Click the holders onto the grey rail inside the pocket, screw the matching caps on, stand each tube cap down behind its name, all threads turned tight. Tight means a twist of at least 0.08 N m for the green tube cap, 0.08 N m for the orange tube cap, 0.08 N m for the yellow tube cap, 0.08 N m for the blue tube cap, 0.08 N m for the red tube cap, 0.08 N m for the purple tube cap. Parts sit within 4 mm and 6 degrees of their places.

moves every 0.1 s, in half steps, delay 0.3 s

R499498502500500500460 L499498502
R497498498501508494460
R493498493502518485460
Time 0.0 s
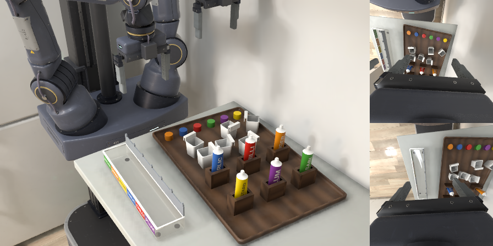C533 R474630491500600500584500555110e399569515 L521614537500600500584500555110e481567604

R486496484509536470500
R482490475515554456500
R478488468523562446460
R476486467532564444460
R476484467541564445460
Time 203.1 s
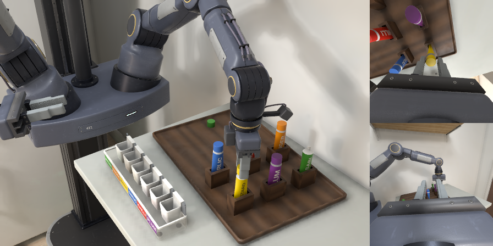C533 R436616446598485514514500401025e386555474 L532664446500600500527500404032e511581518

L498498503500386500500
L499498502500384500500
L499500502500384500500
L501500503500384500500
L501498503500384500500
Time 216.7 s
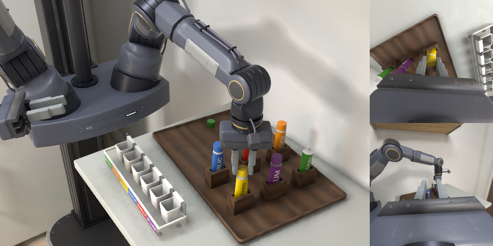C533 R436616446598485514514500401025e386556474 L532665446500600500401500514025e483584505

L501498503499618502500
L500498504500616500500
L499498502500616500500
L501500503500618500500
L501500503500618500500e519500507
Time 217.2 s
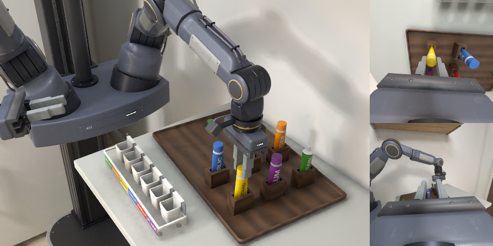C533 R436616446598485514514500401025e386555474 L532665446500600500466500594025e489581508

L500498504500616500500
L498498503500618500500
L501498503500616500500
L501500503500616500500
L501500503500616500500
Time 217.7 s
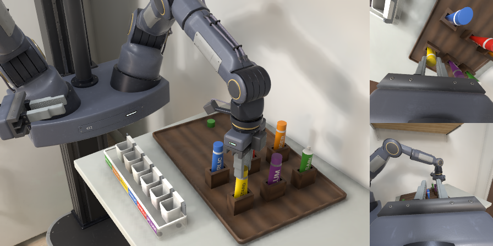C533 R436616446598485514514500401025e386556474 L532665446500600500567500574025e495579510

L501498503500618500500
L501498503500618500500
L499498502500618500500e520506505
L499498502500616500500
L499498502500620500500
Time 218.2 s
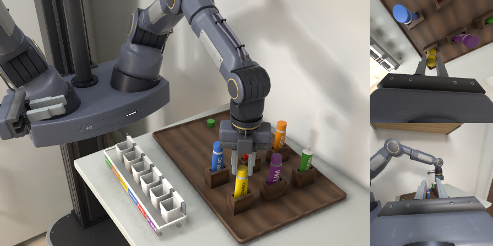C533 R436616446598485514514500401025e386556474 L532665447500600500597500477025e501579514

L501500503499616502500
L501500503499618502500
L501498503500618500500
L499498502500616500500
L499498502500620500500
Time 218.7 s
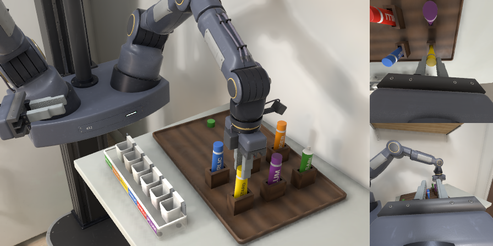C533 R436616446598485514514500401025e386556474 L532665446500600500526500403025e507580516

L499498502500616500500e516508505
L498500503500600500500
L498500503499568502500
L501500503500542500500
L499500502500532500500e516514505
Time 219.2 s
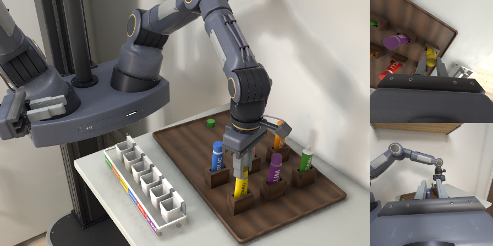C533 R436616446598485514514500401025e386555474 L532665446500600500421500439026e514582519

L498502503500532500500e544532515
L500500504499528502500e563548520
L501500503499516502500
L502500501500506500500e517520503
Le504510498
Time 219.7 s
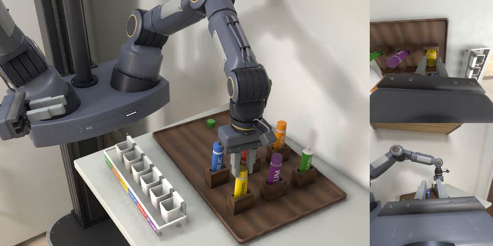C533 R436616446598485514514500401025e386556474 L532665446500600500405501470025e518585521

hold
L499500502500500500510
hold
hold
hold
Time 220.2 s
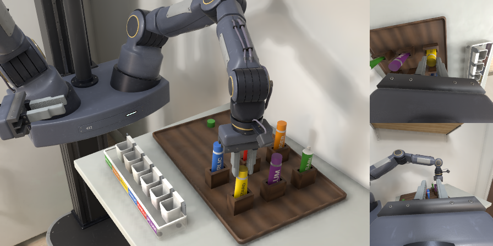C533 R436616446598485514514500401025e386556474 L532665446500600500403500477024e524589522

L500498504
hold
L501492503
L499474502
L499452506498496499500
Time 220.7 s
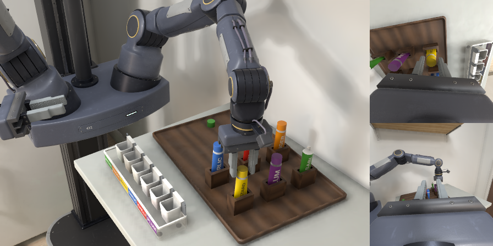C533 R436616446598485514514500401025e386556474 L532665446500600501403500477034e524589522

L496430521498478499500
L494422541500454500500e499452539
L490444562500424500500
L489480580500402500500
L490508590500392500500
